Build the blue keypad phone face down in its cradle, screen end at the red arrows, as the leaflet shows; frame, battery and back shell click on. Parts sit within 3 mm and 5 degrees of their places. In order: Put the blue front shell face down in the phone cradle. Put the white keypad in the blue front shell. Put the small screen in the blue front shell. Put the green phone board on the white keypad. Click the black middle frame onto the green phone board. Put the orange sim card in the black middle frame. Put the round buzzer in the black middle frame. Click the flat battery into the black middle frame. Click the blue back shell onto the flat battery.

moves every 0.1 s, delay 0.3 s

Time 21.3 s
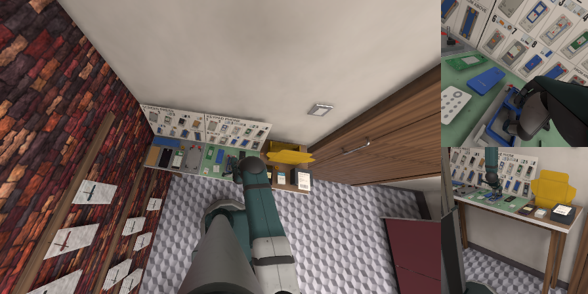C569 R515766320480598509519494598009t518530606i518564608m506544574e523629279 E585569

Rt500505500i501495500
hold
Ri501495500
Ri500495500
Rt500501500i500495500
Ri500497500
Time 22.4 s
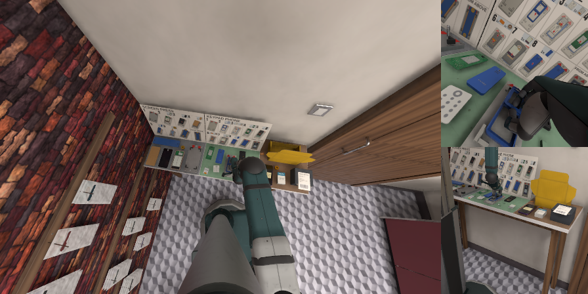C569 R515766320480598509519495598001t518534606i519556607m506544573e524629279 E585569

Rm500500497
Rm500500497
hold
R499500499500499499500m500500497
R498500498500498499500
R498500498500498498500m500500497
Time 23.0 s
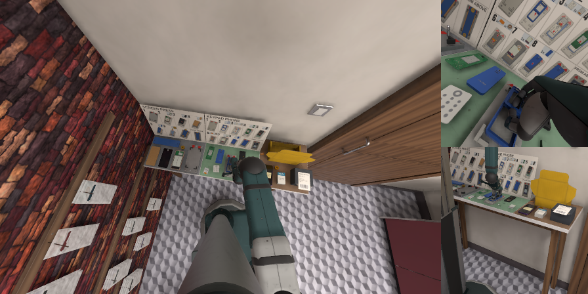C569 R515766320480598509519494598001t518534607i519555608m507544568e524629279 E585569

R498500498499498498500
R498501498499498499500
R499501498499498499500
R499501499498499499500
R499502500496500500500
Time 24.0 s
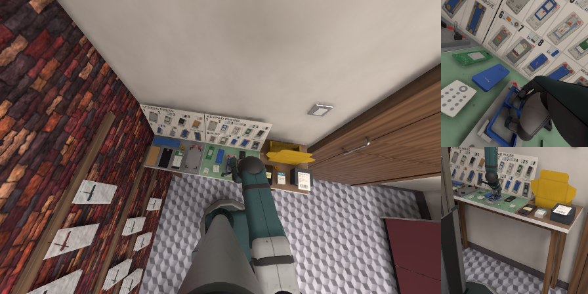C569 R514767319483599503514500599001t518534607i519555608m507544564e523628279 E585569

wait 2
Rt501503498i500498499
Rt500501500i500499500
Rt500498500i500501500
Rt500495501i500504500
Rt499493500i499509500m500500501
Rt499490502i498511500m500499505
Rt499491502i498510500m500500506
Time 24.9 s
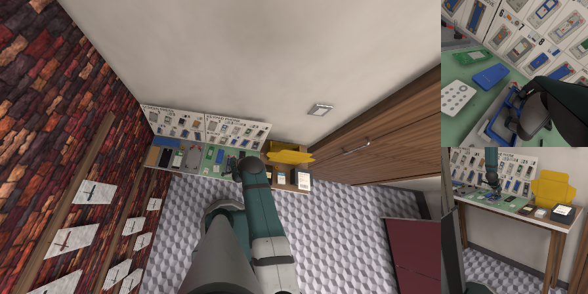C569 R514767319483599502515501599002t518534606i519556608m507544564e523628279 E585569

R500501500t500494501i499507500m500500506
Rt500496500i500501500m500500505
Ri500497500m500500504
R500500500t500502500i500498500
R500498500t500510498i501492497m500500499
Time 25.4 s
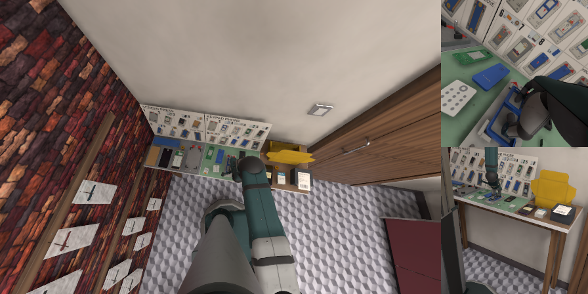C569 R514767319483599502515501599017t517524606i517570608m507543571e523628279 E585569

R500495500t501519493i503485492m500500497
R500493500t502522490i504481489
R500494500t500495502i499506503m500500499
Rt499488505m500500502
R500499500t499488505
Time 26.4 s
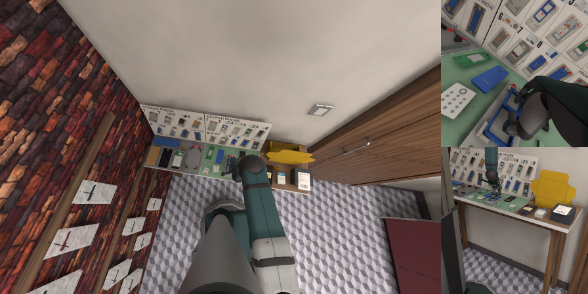C569 R514764319483599502515500599011t517528606i518566607m507543574e523625280 E585569

R497485498503502502500t498487503i498514504
R494484497506504505500
R491488495508506507500t499492502
R489490495509506508500
R490492495509505508500
R494495496506503505500
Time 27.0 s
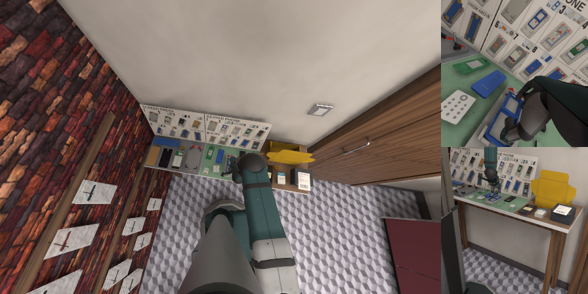C569 R512759318478597509519495598030t516516609i516579611m507543574e521622280 E585569

R497499498
hold
hold
B500500501
B503500511
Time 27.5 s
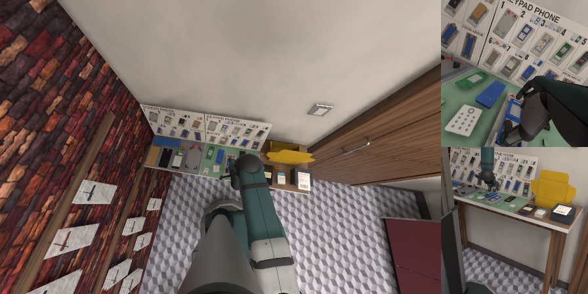C569 R508756317470593520526487596034t516513610i516580611m507543574e520623280 E585569

B507500529
B510500546
R499500500 B512501552
B511500548
B508500533
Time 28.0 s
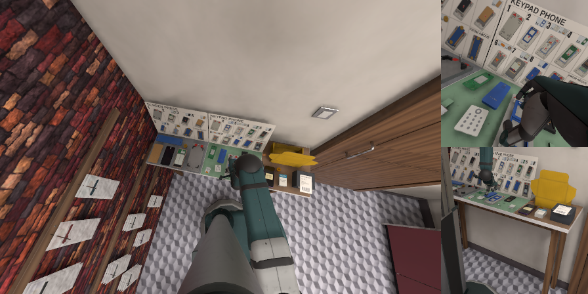C569 R508756317470593520525487596034t516513610i516580611m507543574e519623280 E585569

R501499499 B503500514
R501499499
hold
R500500500
hold
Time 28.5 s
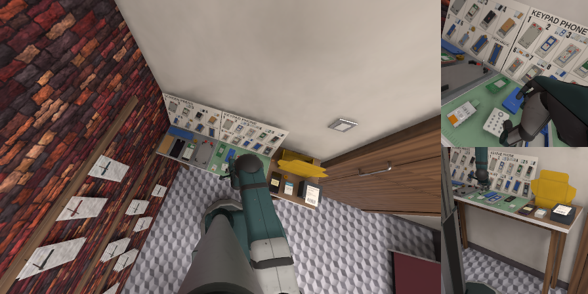C569 R508756317470593520525487596034t516513610i516580611m507543574e519623280 E585569

hold
hold
R498501499
R489508496500497500500
R481514494500495500500
R486514495
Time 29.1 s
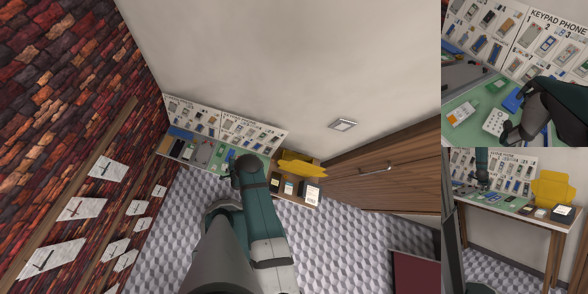C569 R508756317470593520525487596034t516513610i516580611m507543574e519624280 E585569

R494510498
hold
hold
hold
hold
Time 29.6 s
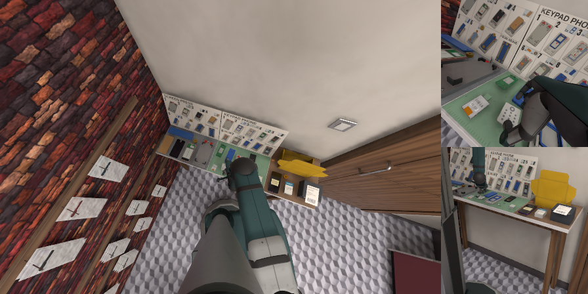C569 R503762315469593519521487597034t516513610i516580611m507543574e516629278 E585569

hold
R501504500494499498500
R501508499489499497500
R501508499490500498500
R501506500495500499500
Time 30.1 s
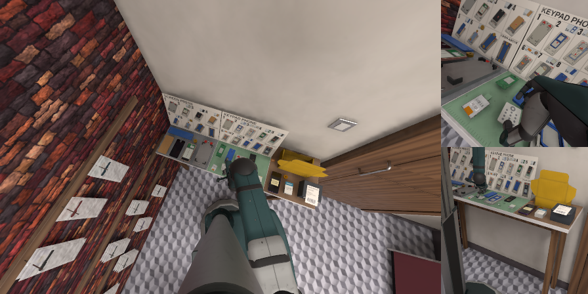C569 R503762315470594518521488597034t516513610i516580611m507543574e516629278 E585569

R500506500498500499500
R500505500
R500503500
R500501499500500500500
hold
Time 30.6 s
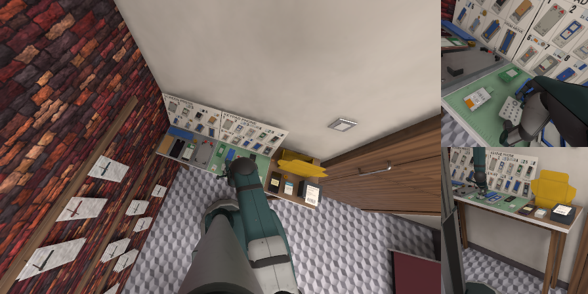C569 R503766314472596506520499598034t516513610i516580611m507543574e516629278 E585569

hold
hold
Rt501505496i501496496
hold
Rt500504497i500496497
Rt500506499i500495499
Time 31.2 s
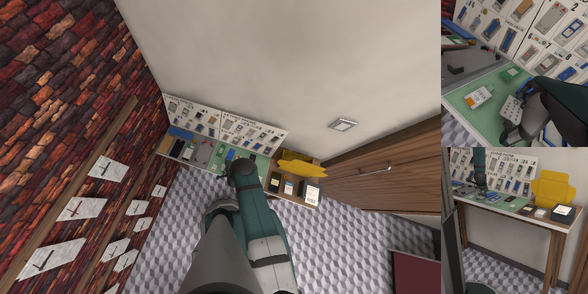C569 R503767314472596506520500598032t516514609i516579610m507543574e516629278 E585569

Rt499502499i500497499m500500499
Rt500504499i501495499m500500497
hold
Rm500500497
Rm500500497
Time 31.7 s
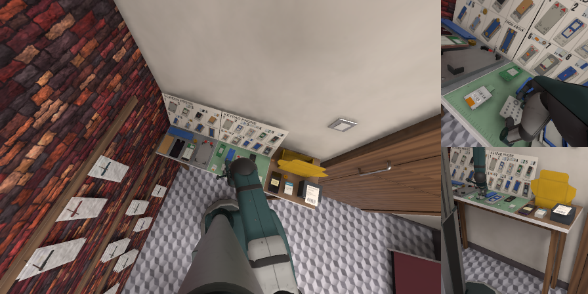C569 R503767314472596506520500598028t516517607i516577608m507543573e516629278 E585569

hold
Rm500500497
R500498500
R500494500m500500497
R502487500
R503480500501500499500
R514479499503499497500m500501498
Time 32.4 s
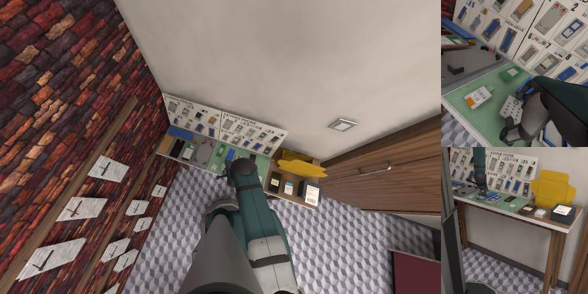C569 R503766314472596506520500598028t517518607i516577608m507543568e516628278 E585569

R532485497506499494500
R545492496508500492500
R549495496509501491500
R539496497507501492500
R519498498504501496500
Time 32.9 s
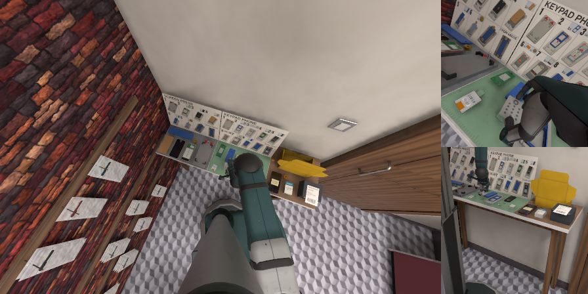C569 R513757314479597512519492598028t517518607i516577608m507544564e524621281 E585569

R506500499
hold
hold
hold
B499500500
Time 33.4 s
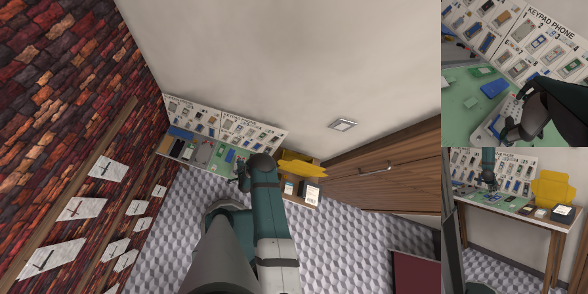C569 R526756313487597521519482596028t517518607i516577608m507544564e531623281 E585569

B492500500
B482500500
B477500500
B484500500
hold
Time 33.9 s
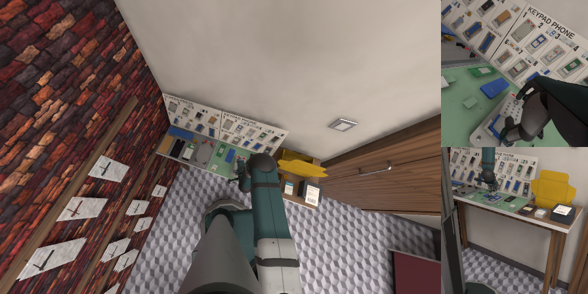C569 R525756313487597521519482596028t517518607i516577608m507544564e528623280 E585569

hold
hold
hold
hold
hold
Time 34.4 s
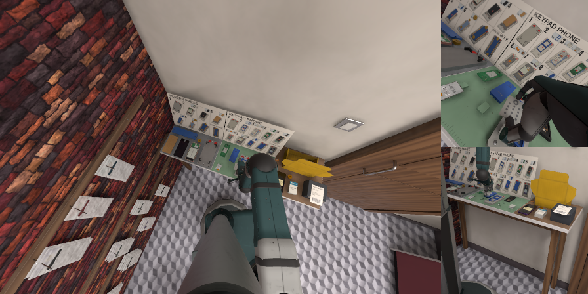C569 R525756313487597521520482596028t517518607i516577608m507544564e529623280 E585569

hold
hold
hold
R513504496495506502500
R525509492491511505500
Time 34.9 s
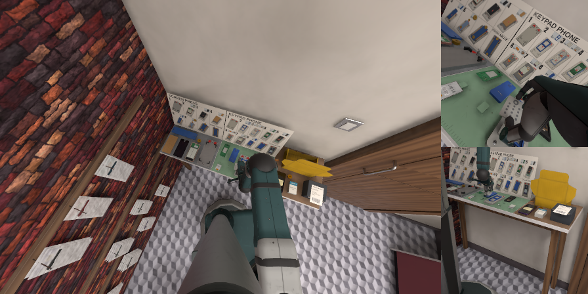C569 R525756313487597521519482596028t517518607i516577608m507544564e530623280 E585569

R522512493492509504500
R513512496495505502500
R506508499498503501500
hold
hold
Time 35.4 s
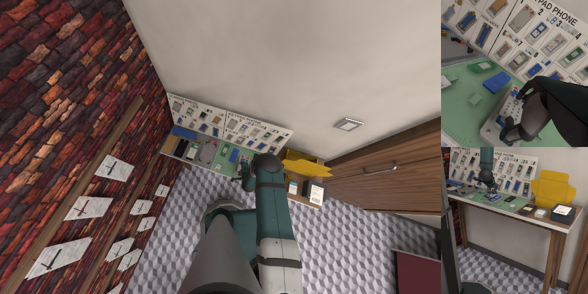C569 R533760310484598512531493595028t517518607i516577608m507544564e536624280 E585569

hold
hold
hold
R501502500
R502505501
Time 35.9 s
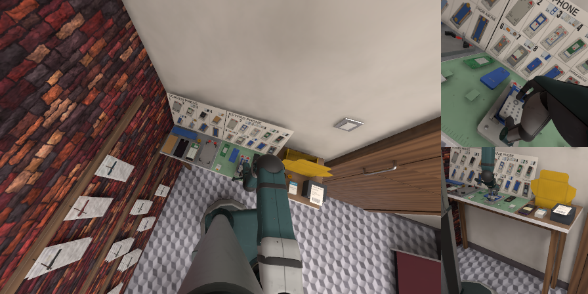C569 R534762310483598512533494594028t517518607i516577608m507544564e537624280 E585569

R502506501499500499500
R501504500
R500503499500500500500
R499502500
hold
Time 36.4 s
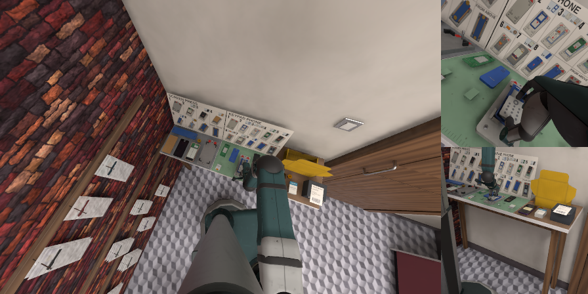C569 R535764310484598511532495594028t517518607i516577608m507544564e538626279 E585569

R499500500
R499501500
hold
R499500500
hold
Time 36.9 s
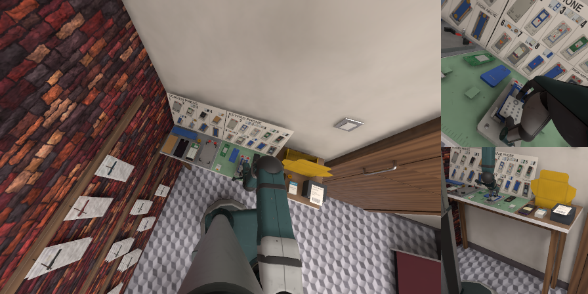C569 R534764310484598511532495594028t517518607i516577608m507544564e537627279 E585569

R500500500
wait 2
Rt499502500i500497499
Rt499500500i500499500
Rt500498501i500502501
Rt499496503i499504504
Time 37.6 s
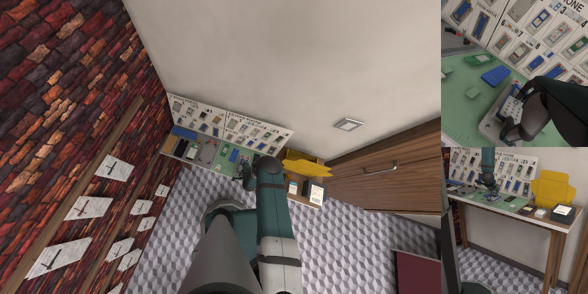C569 R534765311484598511532495594028t517518607i516577608m507544564e537627279 E585569

Ri499504503
hold
R500502499500500500500t500496501
Rt500496501
Rt500495501
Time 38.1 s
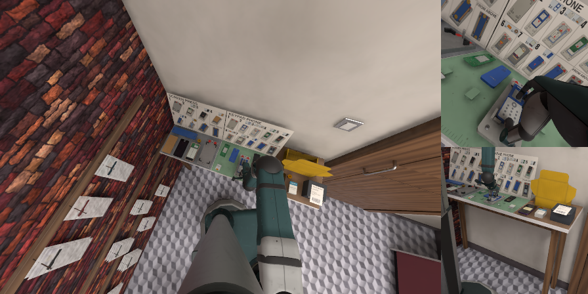C569 R534764311484598511532495594032t516516609i515581611m507544564e537627280 E585569

hold
R500500498t499496502
R500498498t499496502
R500496499
R500495500t500498501m500500501
R500495500t500501500m500499505
Ri500499500m500500506
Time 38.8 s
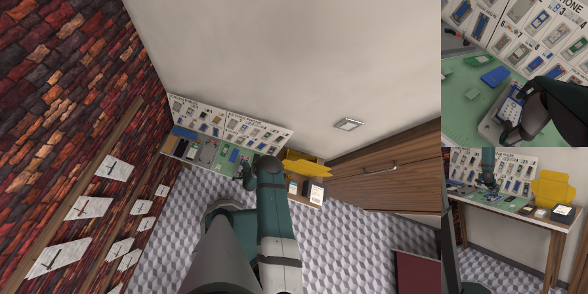C569 R534763311484598511532495594036t515511610i515581611m507544564e537625280 E585569

Rt500502499m500500506
Rm500500505
hold
hold
R499492501502500500500t500503500i500497499
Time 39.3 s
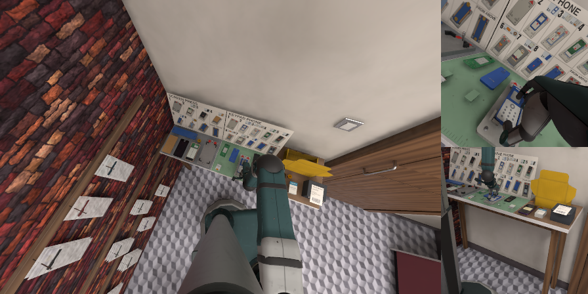C569 R534762311484598511532495594034t516513610i515580611m507544572e537624280 E585569

R498486502503501501500t500511499i501489498m500500499
R496487505507501502500t500504500i501496499m499500500
R495492507510501502500t501512498i502489497m500500498
R496496505507501501500t501496498i500505498m500500501
hold
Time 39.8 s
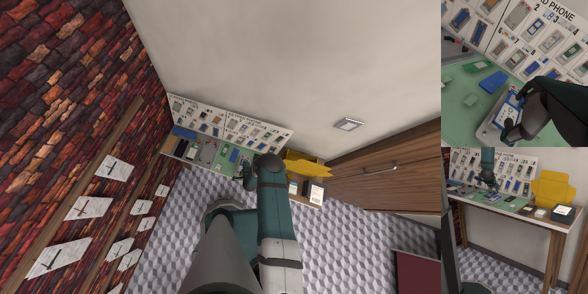C569 R533758312483597517534490594023t515520609i516573610m506544573e537622280 E585569

Ri499507499m500500502
hold
hold
B493500497
B480500492
